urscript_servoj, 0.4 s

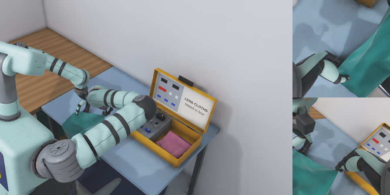R joints 105 37 -98 109 77 -71 131, 473 31 908, -12 20 -97, 99 3 -11, 0, tips 10 47 102, 17 38 104, 2 42 105. L joints 82 58 -89 99 111 -79 79, 446 181 825, -64 -4 -77, -77 3 64, 26, tips 12 -20 105, 17 -59 105, 3 -59 105. Torso joints 225. Base. Camera -219 -754 1910, 60 47 -65, 65 -75 6
servoj([1.8332, 0.6387, -1.7121, 1.9022, 1.3503, -1.2311, 2.2790]) # right
rq_move(255) # right
set_thumb([0.010, 0.047, 0.102]) # right
set_index([0.017, 0.038, 0.104]) # right
set_middle([0.002, 0.042, 0.105]) # right
servoj([1.4225, 1.0178, -1.5461, 1.7279, 1.9457, -1.3770, 1.3869]) # left
rq_move(171) # left
set_thumb([0.012, -0.020, 0.105]) # left
set_index([0.017, -0.059, 0.105]) # left
set_middle([0.003, -0.059, 0.105]) # left
set_torso([0.225])
set_base([0.000, 0.000, 0.0000])

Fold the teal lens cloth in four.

set_thumb([0.016, 0.063, 0.094]) # right
set_index([0.017, 0.028, 0.099]) # right
set_middle([0.004, 0.035, 0.102]) # right
servoj([1.4088, 1.0589, -1.5452, 1.7571, 1.9402, -1.3699, 1.3703]) # left
